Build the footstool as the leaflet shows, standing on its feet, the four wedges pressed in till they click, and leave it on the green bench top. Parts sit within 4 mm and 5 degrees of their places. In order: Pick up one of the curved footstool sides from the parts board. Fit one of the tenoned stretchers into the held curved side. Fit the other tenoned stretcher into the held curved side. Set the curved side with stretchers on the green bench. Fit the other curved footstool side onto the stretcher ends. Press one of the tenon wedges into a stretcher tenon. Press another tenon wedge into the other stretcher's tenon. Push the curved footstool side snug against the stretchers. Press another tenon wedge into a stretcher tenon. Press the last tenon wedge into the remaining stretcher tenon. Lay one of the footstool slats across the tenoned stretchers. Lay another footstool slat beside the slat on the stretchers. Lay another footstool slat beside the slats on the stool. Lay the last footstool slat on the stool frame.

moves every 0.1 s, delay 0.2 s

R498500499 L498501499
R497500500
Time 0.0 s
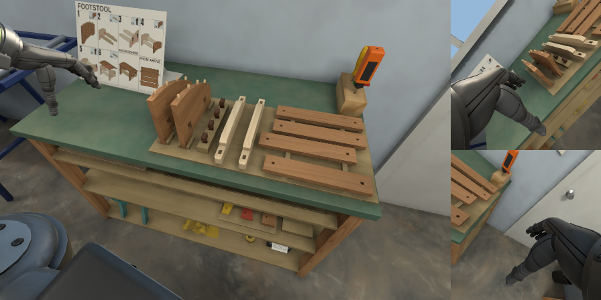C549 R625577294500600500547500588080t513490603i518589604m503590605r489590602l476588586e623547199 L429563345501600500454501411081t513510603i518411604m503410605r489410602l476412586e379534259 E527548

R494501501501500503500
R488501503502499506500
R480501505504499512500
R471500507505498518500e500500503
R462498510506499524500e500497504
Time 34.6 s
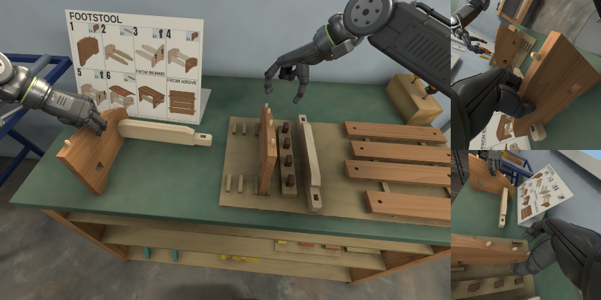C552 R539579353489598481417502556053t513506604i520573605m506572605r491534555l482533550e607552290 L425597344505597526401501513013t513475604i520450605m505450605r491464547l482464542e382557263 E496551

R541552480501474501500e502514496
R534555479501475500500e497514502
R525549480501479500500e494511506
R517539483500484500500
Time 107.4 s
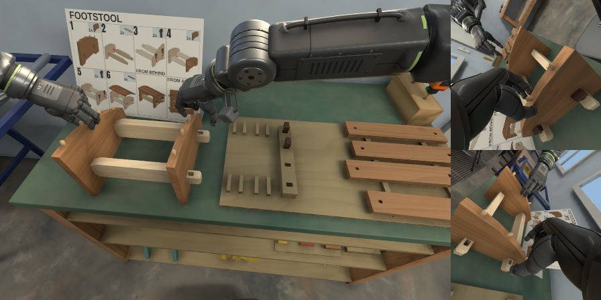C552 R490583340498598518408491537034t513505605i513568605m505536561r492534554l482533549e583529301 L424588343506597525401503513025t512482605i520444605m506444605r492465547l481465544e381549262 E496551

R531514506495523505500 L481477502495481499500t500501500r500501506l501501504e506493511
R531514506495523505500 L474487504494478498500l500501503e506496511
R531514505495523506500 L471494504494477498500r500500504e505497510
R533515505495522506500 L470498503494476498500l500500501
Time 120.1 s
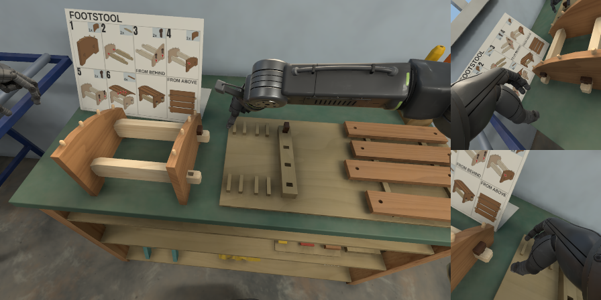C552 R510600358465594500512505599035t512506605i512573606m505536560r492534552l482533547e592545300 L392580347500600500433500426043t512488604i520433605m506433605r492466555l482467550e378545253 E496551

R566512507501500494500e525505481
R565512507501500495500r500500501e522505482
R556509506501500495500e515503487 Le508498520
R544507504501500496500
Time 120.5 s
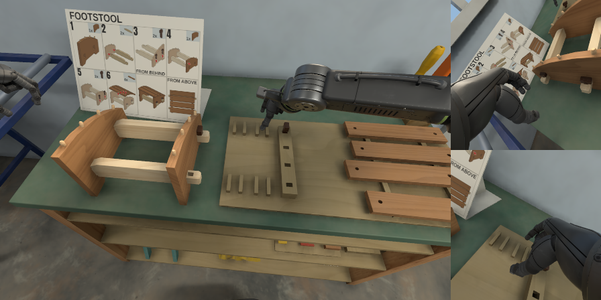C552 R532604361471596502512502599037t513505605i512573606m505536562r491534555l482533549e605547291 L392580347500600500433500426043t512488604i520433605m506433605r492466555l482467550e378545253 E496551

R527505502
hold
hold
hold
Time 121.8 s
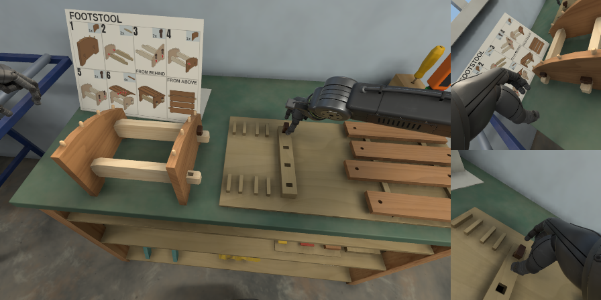C552 R549613364476597502513501599032t513509605i512570606m505536562r491534555l482533549e612550286 L392580347500600500433500426043t512488604i520433605m506433605r492466555l482467550e378544253 E496551

R500502498t500504500i500495500
Rt499504500i500494500
Rt499504500i500494500
Rt500504500i500493500
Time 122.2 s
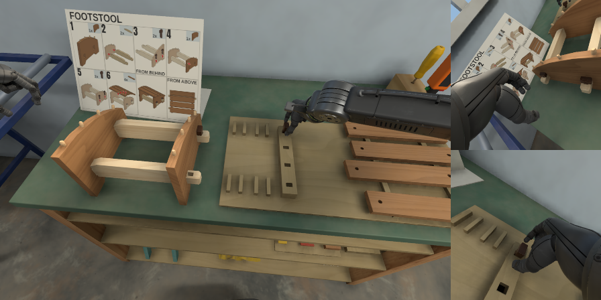C552 R549614364476597502513501599025t513513605i512565606m505536562r491534555l482533549e611551286 L392580347500600500433500426043t512488604i520433605m506433605r492466555l482467550e378544253 E496551

Rt500505500i500493500
Rt500505500i500493500
Rt500505500i501493500
Rt500505500i501493500
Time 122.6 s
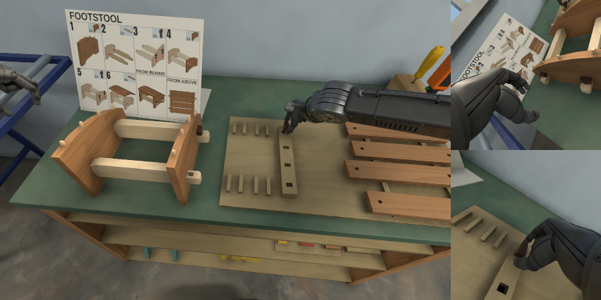C552 R549614364476597503513501599016t513518605i513557606m505536562r491534555l482533549e611551286 L392580347500600500433500426043t512488604i520433605m506433605r492466555l482467550e378544253 E496551

Rt501504499i501494498
Rt501511497i502488496m500500498r500500498l501500499
Rt501517495i502483493m500500497l501500498
Rt501518495r500500498
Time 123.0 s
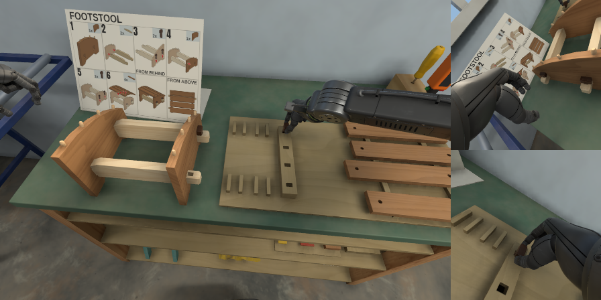C552 R549614364476597503513500599012t513520605i513553607m505536562r491534555l482533549e611551286 L392580347500600500433500426043t512488604i520433605m506433605r492466555l482467550e378544253 E496551

Ri503483494m500500497r500500498l501500498
Rt502517495r500500498l500500498
R500498497m500500497r500500498
R500492497r500500498l500500498
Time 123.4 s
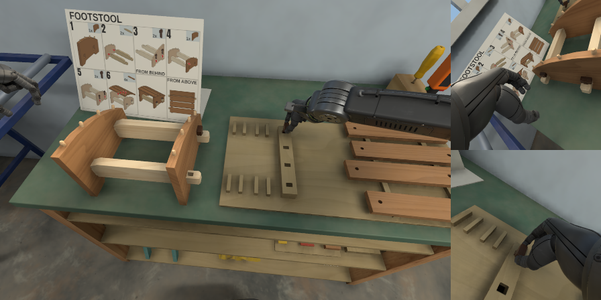C552 R549614364476597503513500599011t512521605i513552606m505537559r491534553l483533547e611551286 L392580347500600500433500426043t512488604i520433605m506433605r492466555l482467550e378544253 E496551

R500483498
R500475498m500500498r500500498l500501498e492489508 Le508499520
R499468498
R498463497m500500498r500501498
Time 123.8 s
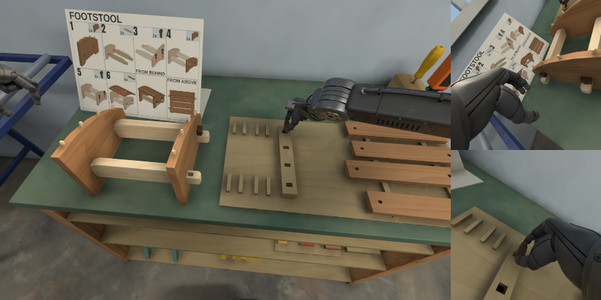C552 R549612364476597503513500599010t513522604i514553606m506537556r492534550l482533545e612550285 L392580347500600500433500426043t512488604i520433605m506433605r492466555l482467550e378544253 E496551

R489466489
R474476476500499502500
R460486465500499503500m500501499r500501499l500501499
R451493459500499504500e482498518
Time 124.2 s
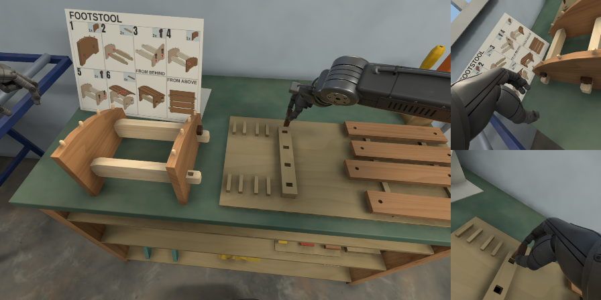C552 R548600363476597503513500599010t513522604i514553606m506537554r492535548l482534544e612545284 L392580347500600500433500426043t512488604i520433605m506433605r492466555l482467550e378544253 E496551

R447497457500500504500e476498523
R445497457500500504500e472500526
R444497457500500504500e468500528
R444496458500499504500e464501529
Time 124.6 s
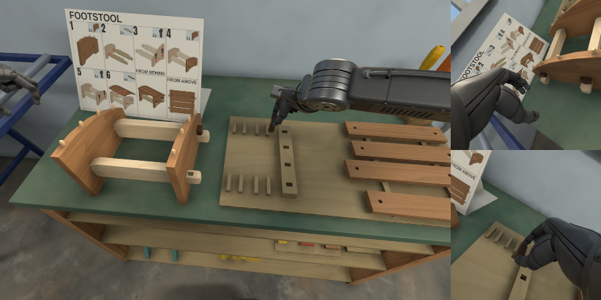C552 R533596352473596503512500599011t513522604i514553606m506538553r492536548l482535543e610543287 L392580347500600500433500426043t512488604i520433605m506433605r492466555l482467550e378544253 E496551

R444495459500499504500e460497529
R443494459500499504500e452488529
R442495460501499505500e445474526
R442496460501499505500e439465522
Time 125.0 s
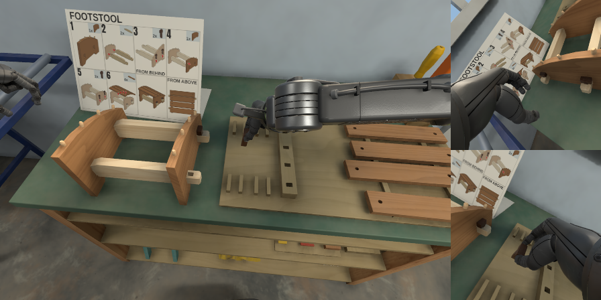C552 R515595339469595504512500599011t513522604i514553606m506538553r492536548l482535543e600542295 L392580347500600500433500426043t512488604i520433605m506433605r492466555l482467550e378544253 E496551

R448499463e439466517
R458501469500500503500e447473511
R472503478e462484506
R485503487e480494503
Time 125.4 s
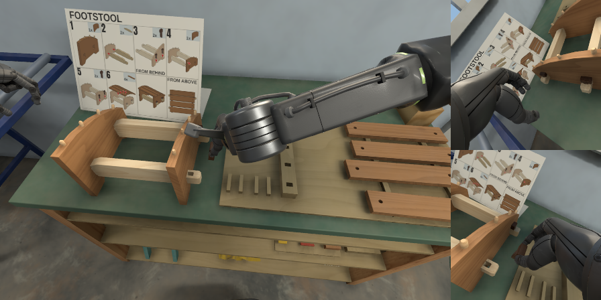C552 R495593327464593505511500599011t513522604i514553606m506538553r492536548l482535543e581531303 L392580347500600500433500426043t512488604i520433605m506433605r492466555l482467550e378544253 E496551

hold
Rt503516495i502483493m500500499r500501499
hold
hold
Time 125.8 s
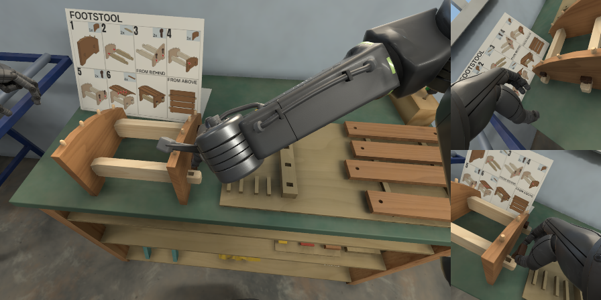C552 R488594322462592505512500599011t513522604i514553606m506538553r492536548l482535543e571525304 L392580347500600500433500426043t512488604i520433605m506433605r492466555l482467550e378544253 E496551

R499502498
R496503499498499500500
R493505500497499501500
R491507501496498501500
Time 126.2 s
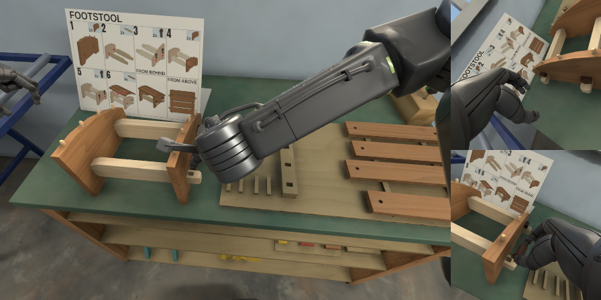C552 R488594322462592504511500599011t514521604i513552605m506538552r492536547l482535543e571525304 L392580347500600500433500426043t512488604i520433605m506433605r492466555l482467550e378544253 E496551

R491508501
R491507501497499501500
R493507500
R495507499t500517495i503484494
